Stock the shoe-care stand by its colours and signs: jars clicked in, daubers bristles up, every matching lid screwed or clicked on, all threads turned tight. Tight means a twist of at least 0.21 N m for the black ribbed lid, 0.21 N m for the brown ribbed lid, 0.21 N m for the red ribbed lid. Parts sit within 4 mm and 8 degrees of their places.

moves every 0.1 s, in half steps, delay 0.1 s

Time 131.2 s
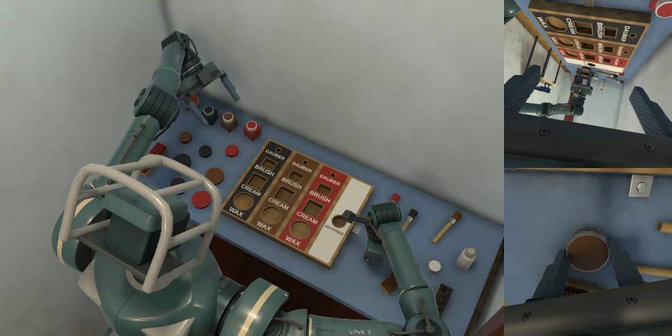C558 R557834393499600500528501596049e566769319 L461795483552562441572506569110e430737444

R434440531
R416458539e500484558
R405478544e498488569
R401494546 L500500500
R400500544
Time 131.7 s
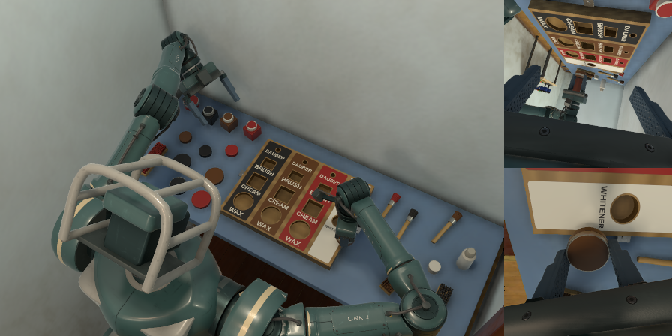C558 R534825403500600499528501596049e565766335 L461795483552562441572506569110e430737444

R401502546
R400502547
R401502546
R402502543e461498587
R402508543
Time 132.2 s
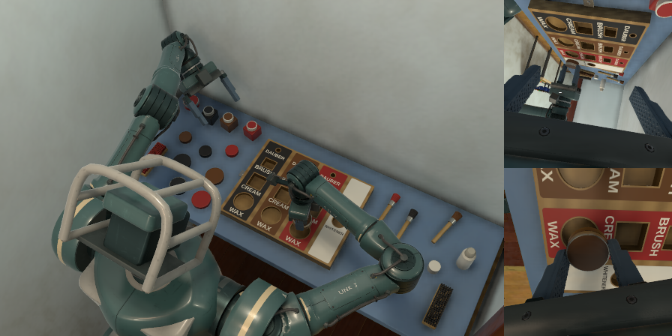C558 R507826416500600499528501596049e557767360 L461795483552562441572506569110e430737444

R408514542
R433522532
R460526519
R482516509
hold
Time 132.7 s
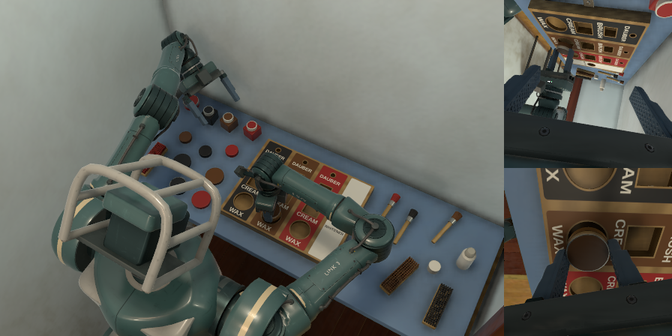C558 R491831423500600499528501596049e547770374 L461795483552562441572506569110e430737444

hold
R502500499
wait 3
R502500499
hold
hold
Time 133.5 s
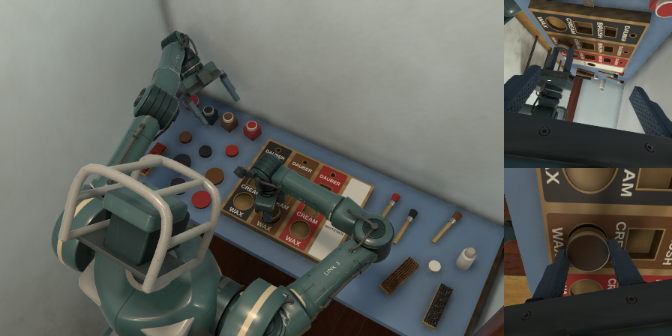C558 R491831423500600499528501596049e548770374 L461795483552562441572506569110e430737444

hold
R500510500
R500520500501500502500
R500522500
R500516500
R500508500
